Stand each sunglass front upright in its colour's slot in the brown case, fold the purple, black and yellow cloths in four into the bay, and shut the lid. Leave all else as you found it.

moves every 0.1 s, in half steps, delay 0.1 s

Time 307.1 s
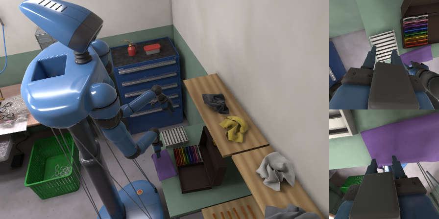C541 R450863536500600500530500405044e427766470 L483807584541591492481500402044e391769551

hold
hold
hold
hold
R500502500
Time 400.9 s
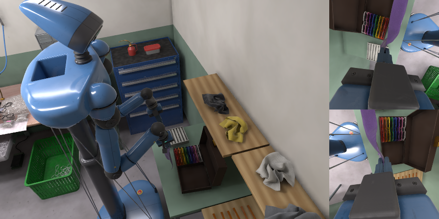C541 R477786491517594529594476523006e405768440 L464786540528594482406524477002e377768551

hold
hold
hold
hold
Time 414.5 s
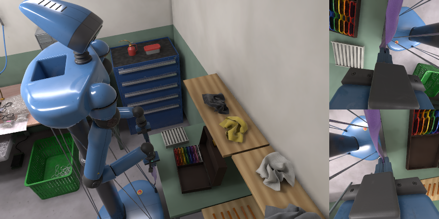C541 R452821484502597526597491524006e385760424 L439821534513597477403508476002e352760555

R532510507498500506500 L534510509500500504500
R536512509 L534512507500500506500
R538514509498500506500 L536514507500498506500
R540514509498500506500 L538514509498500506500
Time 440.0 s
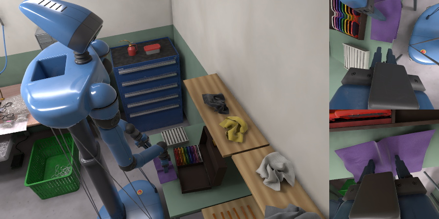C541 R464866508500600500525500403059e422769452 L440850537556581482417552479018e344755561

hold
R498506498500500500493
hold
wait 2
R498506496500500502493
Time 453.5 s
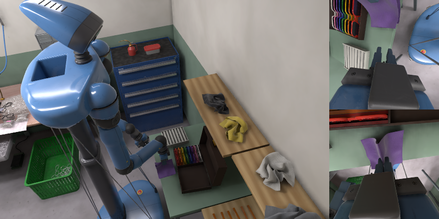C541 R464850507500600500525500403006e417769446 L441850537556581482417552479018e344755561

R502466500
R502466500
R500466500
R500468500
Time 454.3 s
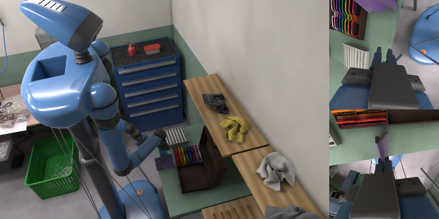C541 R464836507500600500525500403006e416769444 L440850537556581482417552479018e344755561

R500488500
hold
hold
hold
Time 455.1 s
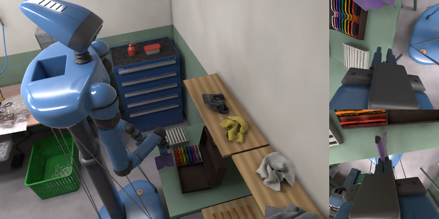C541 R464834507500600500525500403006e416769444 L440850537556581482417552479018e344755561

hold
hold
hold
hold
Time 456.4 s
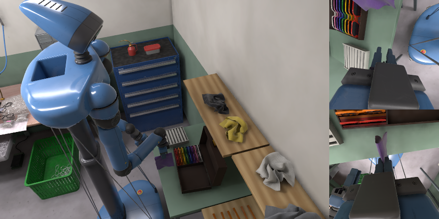C541 R464834507500600500525500403006e416769444 L440850537556581482417552479018e344755561

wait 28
R504496490500496500500
R508494480500488500500
R512492476498484498500
R514492472498484498500
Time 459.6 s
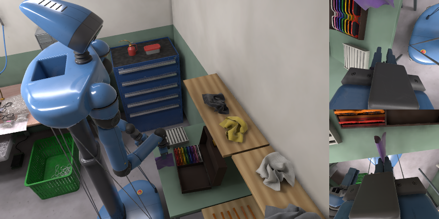C541 R465833505500600500531500405006e415769443 L441850537556581482417552479018e344755561

R515492470498482498500
R519490468498480496500
R521490468498478496500
R523490466498476496500
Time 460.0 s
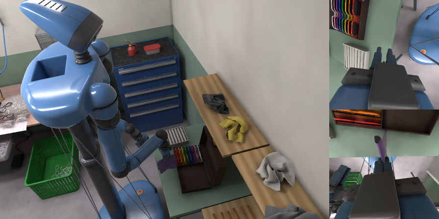C541 R469831499502600499542498409006e413769441 L440850537556581482417552479018e344755561

R527490466496476496500
R531490465496474496500
R535490467498474496500
R537492467498474496500
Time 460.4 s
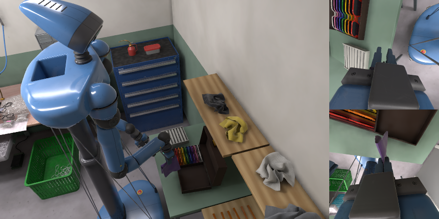C541 R476829490505600497561495421006e411769441 L440850537556581482417552479018e344755561

R542492471496472496500
R546494475496472496500
R548498481498472496500
R552498489498470496500
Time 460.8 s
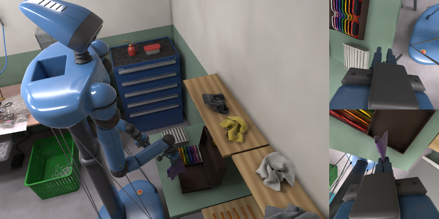C541 R484828484508600497574492434006e412769443 L440850537556581482417552479018e344755561

R554500495496470496500
R554504499496472496500
R552506501498472496500
R552506503498472494500
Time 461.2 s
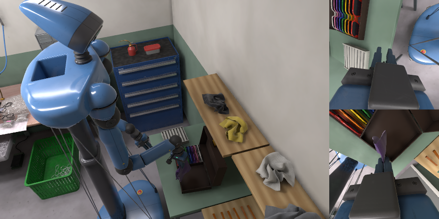C541 R497828483512599497588488454006e420769448 L441850537556581482417552479018e344755561

R550508503498472494500
R548510503498472496500
R546512503498474496500
R546514503498474496500
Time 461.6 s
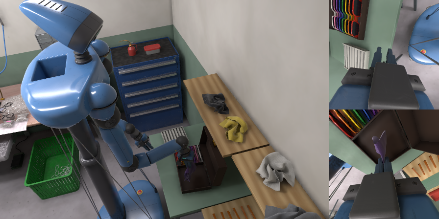C541 R509830484515599499596485475006e428769451 L440850537556581482417552479018e344755561

R542514503498476496500
R540516503498478496500
R536516503498478496500
R534514505498478496500
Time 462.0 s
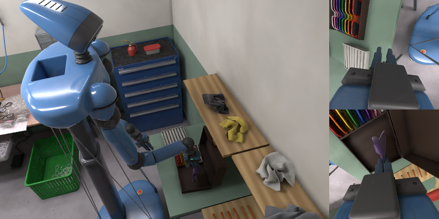C541 R518834484518598500598482493006e435767454 L441850537556581482417552479018e344755561

R530514503498480498500
R528514504498482498500
R524514504500484498500
R520512504500486498500
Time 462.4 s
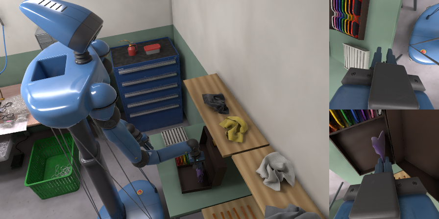C541 R525838485519598502598481508006e441766456 L441850537556581482417552479018e344755561

R512506502
hold
hold
hold
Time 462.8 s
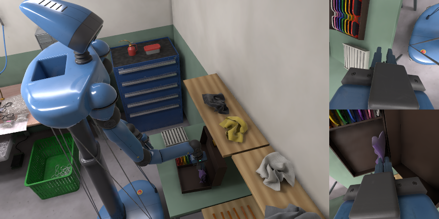C541 R527839486520598503597480512006e442765456 L441850537556581482417552479018e344755561

hold
hold
hold
hold
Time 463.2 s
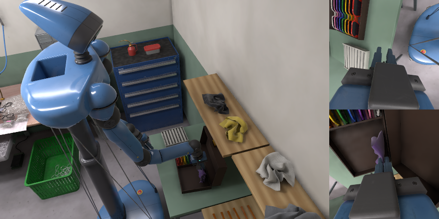C541 R527839486520598503597480512006e442766456 L441850537556581482417552479018e344755561

hold
hold
hold
R500500500
R502502500500500496500
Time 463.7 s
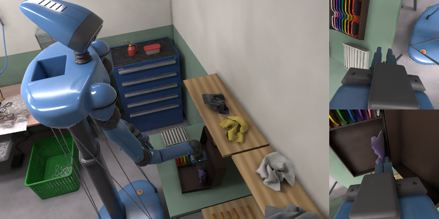C541 R527839486520598503597480512006e442766456 L440850537556581482417552479018e344755561

R506502500500498490500
R508502500502498484500
R510502502504500480500
R510502502504500476500
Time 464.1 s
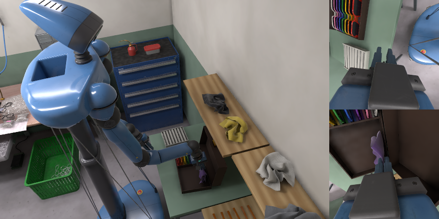C541 R528840486527596503595473513006e439766455 L441850537556581482417552479018e344755561

R514502502504500474500
R514502500504500474500
R514502500504500474500
R510502502504500476500
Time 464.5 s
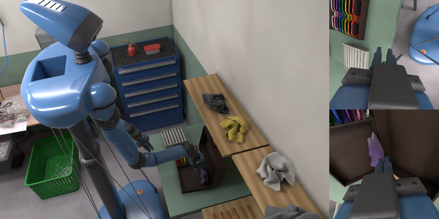C541 R531840486546589506588453511006e432768453 L440850537556581482417552479018e344755561

R510502502502500480500
R504502500502500484500
R492504498502500490500
R482506496500500494500
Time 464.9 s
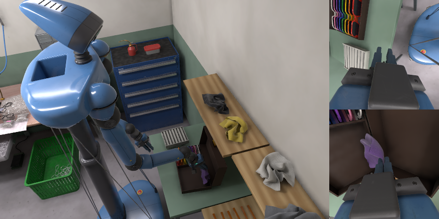C541 R532841486558581507581442510006e428769451 L441850537556581482417552479018e344755561

R478508496500500494500
R474508498
R470512497502500496500
R470514497502500494500
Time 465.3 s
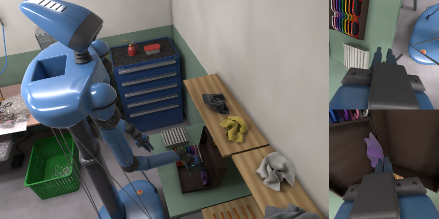C541 R527843486561579508578439510006e423769449 L440850537556581482417552479018e344755561

R468516495500500492500
R468516495500500492500
R468520497502500494500
R472518496502500496500
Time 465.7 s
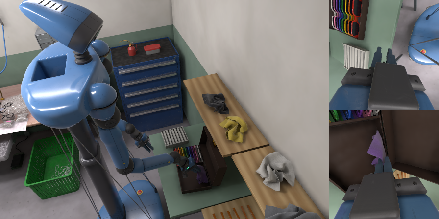C541 R520847484565576508575435510006e417769446 L440850537556581482417552479018e344755561

R486508498
hold
hold
hold
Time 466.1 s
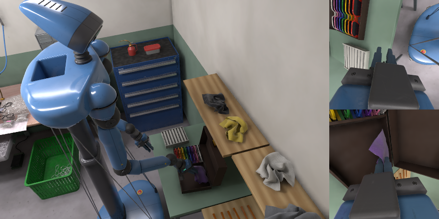C541 R517848484566575508574434509006e415769445 L440850537556581482417552479018e344755561

R500500500
hold
R500500500
hold
hold
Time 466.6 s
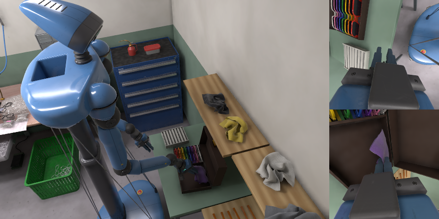C541 R517848484566575508574434509006e415769445 L440850537556581482417552479018e344755561

hold
hold
hold
hold
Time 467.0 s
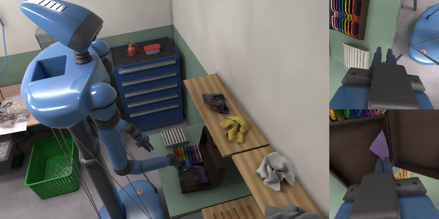C541 R517848484566575508574434509006e415769445 L441850537556581482417552479018e344755561

hold
hold
hold
hold
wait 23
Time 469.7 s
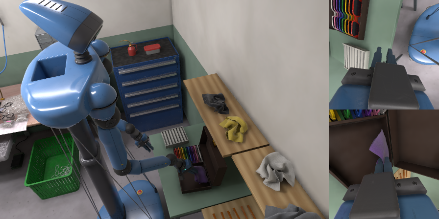C541 R517848484566575508574434509006e415769445 L440850537556581482417552479018e344755561

hold
hold
hold
hold
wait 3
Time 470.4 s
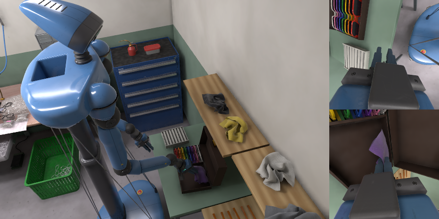C541 R517848484566575508574434509006e415769445 L440850537556581482417552479018e344755561

hold
hold
R498502500
R488510498500500496500
R476520496500500494500
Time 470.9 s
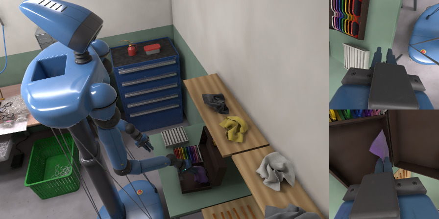C541 R517849484566575508574433509006e415769445 L441850537556581482417552479018e344755561

R472526496502500494500
R474526496502500494500
R474526496500500494500
R476524498500500494500
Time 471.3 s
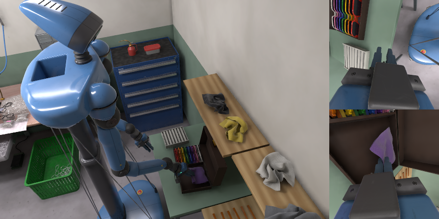C541 R510855483570571509570429509006e413769444 L440850537556581482417552479018e344755561

R480522498502500494500
R484522498502498494500
R486520496500500496500
R488514498500500496500
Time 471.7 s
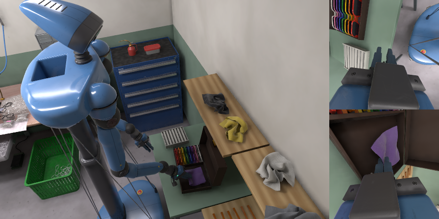C541 R506860483573568509567427509006e413769443 L441850537556581482417552479018e344755561

R492506500500500498500
hold
hold
hold
hold
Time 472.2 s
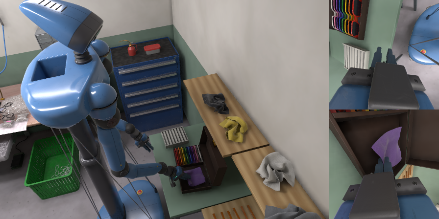C541 R505861483573567509567426509006e413769443 L440850537556581482417552479018e344755561

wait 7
R500500500500500500514
R500500500500500500512
hold
hold
hold
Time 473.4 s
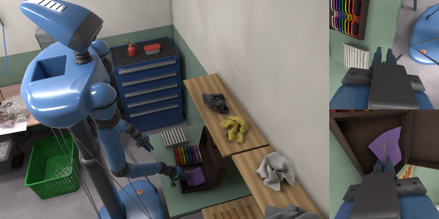C541 R505861483573567509567426509019e413769443 L440850537556581482417552479018e344755561

hold
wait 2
R490492498
R480482496
R476478496
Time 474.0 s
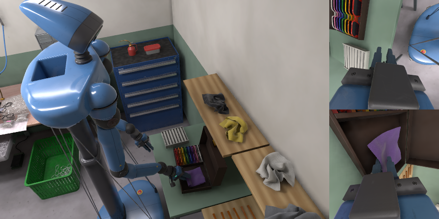C541 R504860482573567509567426509018e412769442 L441850537556581482417552479018e344755561

R476478496
R476480496
R478478498
R478478498
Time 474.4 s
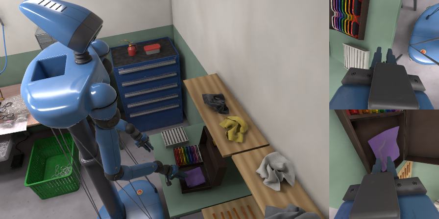C541 R498854482573567509567426509018e404768436 L440850537556581482417552479018e344755561

R478480496
R478480496
R480480496
R488488498
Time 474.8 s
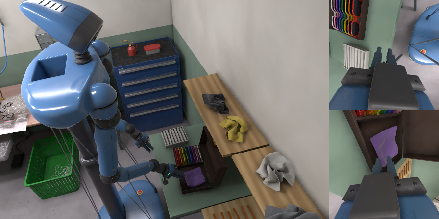C541 R493850481573567509567426509018e400766431 L440850537556581482417552479018e344755561

R496496500
hold
hold
R506488494502506502500 L512486496504506500504
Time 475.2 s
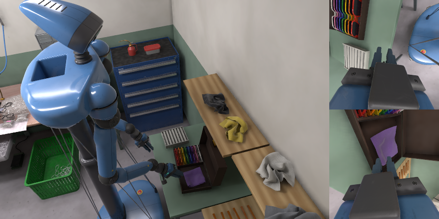C541 R493849481573567509567426509018e400766430 L441850537556581482417552479018e344755561

R508474486504512502504 L522470492510514502500
R508468482506514504500 L528460490512516502500
R510466482506512504500 L530456489514516502503
R510462484506514504500 L534450491518516500500
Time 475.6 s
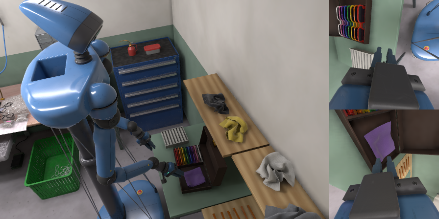C541 R494844478572569506569428501022e398765430 L445843536553583482415553491021e345756562

R508460486508514506500 L538446495518514500500
R506458486510514508500 L538440499520512500500
R506454488510514508500 L538434501522512498500
R506450490512514508500 L538430503522510496500
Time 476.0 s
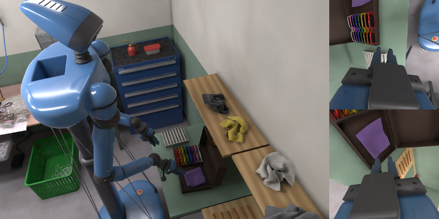C541 R496835475569572503572432488022e394764430 L453830535552585489416553509021e349758565

R504448494514512508504 L538428505522508496503
R502444498516510508500 L538424507522506496500
R504442500518510508500 L538420509522504494504
R504438506520508508500 L536416511520504492500
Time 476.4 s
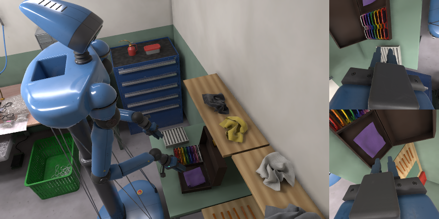C541 R496823474565576506574438474026e391764430 L462813536555584501418553522025e355760566

R504436510520506508500 L534414511520502492500
R504434512522504506500 L532412513520500492500
R506432514522502504500 L532410513520500492500
R506430516522502504500 L532408515520500492500
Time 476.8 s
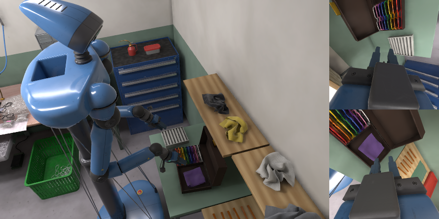C541 R497808476561577516576448461026e389763433 L469794539560579512422554532025e362763565

R508428518522500504505 L532406515520500492504
R508430518522498502500 L534406517518500492500
R510430518522498500503 L536408517518502492505
R512428518522500500500 L540408517520506492500
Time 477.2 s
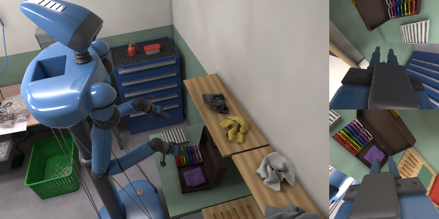C541 R499792480560575529577456454026e389764436 L477773543565573523426554540029e373767560

R512428518522500500505 L544410517520508492500
R516428516520498500500 L550414519522510494500
R520428516520498498503 L554416519524512494500
R522430514522500498500 L556418521524512496500
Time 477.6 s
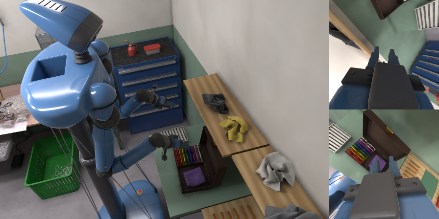C541 R503774484560568542577465447032e396766441 L488751547571564529433549556030e393769551

R526432512522502500500 L558422525524512498503
R530434509520504500500 L560426527524510500500
R534436509518504500500 L560430529526510502505
R534438507518502502500 L562436529524508506500
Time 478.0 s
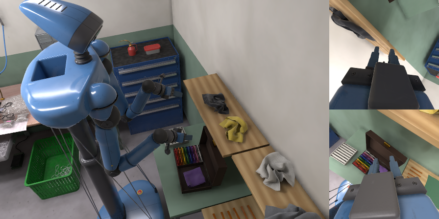C541 R508761486561561550576472441032e404768444 L500736552574558534438539568033e409767546

R534442507516500504503 L568448527520506510500
R538446509514498504500 L574464523516506516500
R540450511512498506504 L576482521512504522500
R540454511508498508500 L576504515508502524500
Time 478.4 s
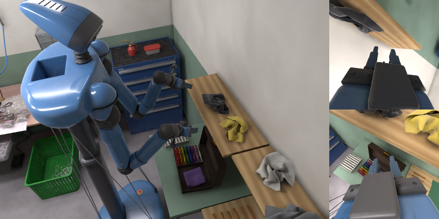C541 R516748488560556557577481438032e420769447 L516726558570561539439522576035e431760543

R542460513506496508505 L572522511502500526503
R542466515504494510500 L562530509498496526500
R540472517500492512500 L552532507494496526504
R540478519498492514500 L544536507492496524500
